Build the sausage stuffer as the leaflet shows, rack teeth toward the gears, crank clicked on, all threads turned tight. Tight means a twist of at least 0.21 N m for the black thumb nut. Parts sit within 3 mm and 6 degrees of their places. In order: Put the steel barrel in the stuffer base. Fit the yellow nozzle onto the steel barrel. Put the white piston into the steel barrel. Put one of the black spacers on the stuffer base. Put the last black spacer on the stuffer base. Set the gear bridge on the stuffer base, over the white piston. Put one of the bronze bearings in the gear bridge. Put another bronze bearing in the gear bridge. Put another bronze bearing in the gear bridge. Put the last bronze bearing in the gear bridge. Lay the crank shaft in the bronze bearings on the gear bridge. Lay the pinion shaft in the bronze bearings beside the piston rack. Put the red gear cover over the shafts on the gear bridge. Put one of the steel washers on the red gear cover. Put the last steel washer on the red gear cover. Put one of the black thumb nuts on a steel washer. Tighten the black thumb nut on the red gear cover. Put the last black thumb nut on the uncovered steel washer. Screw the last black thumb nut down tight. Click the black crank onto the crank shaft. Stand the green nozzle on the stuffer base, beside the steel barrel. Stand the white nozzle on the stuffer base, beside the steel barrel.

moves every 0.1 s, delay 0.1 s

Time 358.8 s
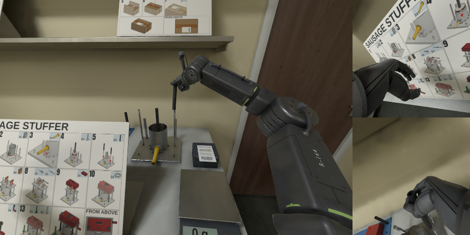C525 R494528406421546540552517584000t520535591i516541592m506538553r492535550l482534546e570536324 L388574295500600500546500411028t512481604i520441605m505440605r492466556l482467550e375542203 E472524

R501506500
R500499499500500500500
R500499499t498514490i503488490
hold
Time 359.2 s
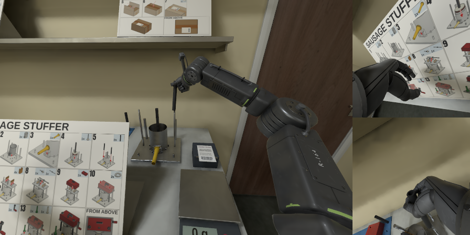C524 R494529406420545540552518584000t520535591i516541592m506538553r492535550l482534546e570536325 L387574296500600501546500411028t512481604i520441605m505440605r492466556l482467550e375542203 E472524

Rt497514490
Ri503489491
hold
R500499498
R498496496503501498500
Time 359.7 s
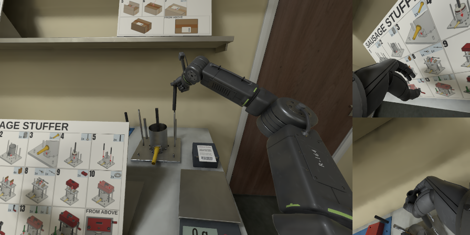C525 R494529406420545540552518584000t520535591i516541591m506538553r492535550l482534546e570536324 L387574295500600500546500411028t512481604i520441605m505440605r492466556l482467550e375542203 E472524

R497493493505501497500
R496491491507501496500
R496490490508500495500
R497493492
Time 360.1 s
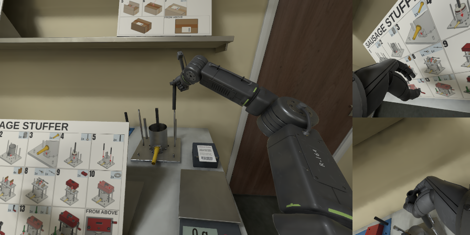C525 R493527404422546542553513584000t520535591i516541591m506538553r492535550l482534546e570536324 L388574295500600500546500411028t512481604i520441605m505440605r492466556l482467550e375542203 E472524

R498496495504500498500
hold
hold
hold
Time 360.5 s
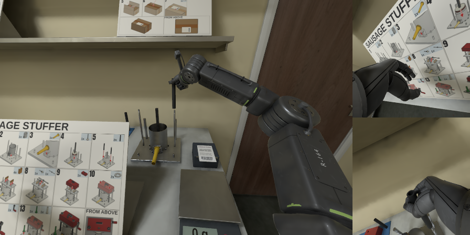C525 R492526403423546545553507584000t520535591i516541592m506538553r492535550l482534546e570535324 L387574295500600500546500411028t512481604i520441605m505440605r492466556l482467550e375542203 E472524

R501499499
hold
hold
R501499500
hold
hold
R501499499
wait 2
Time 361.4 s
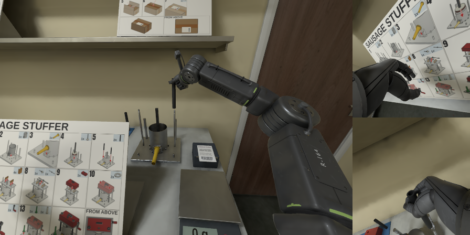C525 R492526403423546545554507584000t520535591i516541591m506538553r492535550l482534546e570535324 L387574295500600500546500411028t512481604i520441605m505440605r492466556l482467550e375542203 E472524

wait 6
R502500500499500501500
R503501501498500501500
R504502502497500502500
R505503502497499503500
R505503503497499503500
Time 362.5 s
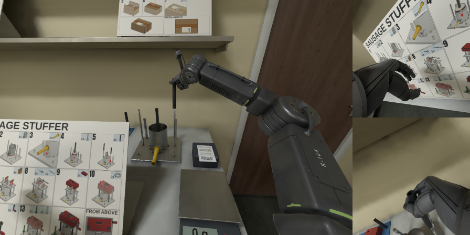C525 R493526404423546544553509584000t520535591i516541592m506538553r492535550l482534546e571535324 L387574295500600500546500411028t512481604i520441605m505440605r492466556l482467550e375542203 E472524

R506504503497499503500
R505504503497500503500
R505504502497500503500
R503504501
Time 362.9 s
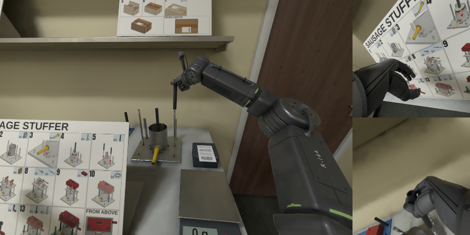C525 R494528405421545542552513584000t520535591i516541591m506538553r492535550l482534546e571537324 L387574295500600500546500411028t512481604i520441605m505440605r492466556l482467550e375542203 E472524

R502505500
R501506499
R501507499
R501506500
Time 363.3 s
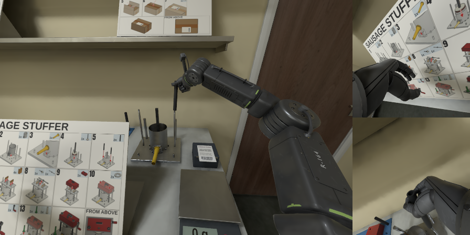C525 R495529405420544541552516584000t520535591i516541591m506538553r492535550l482534546e572538324 L387574295500600500546500411028t512481604i520441605m505440605r492466556l482467550e375542203 E472524

R502506501
R502505502
R502506501
R502506500
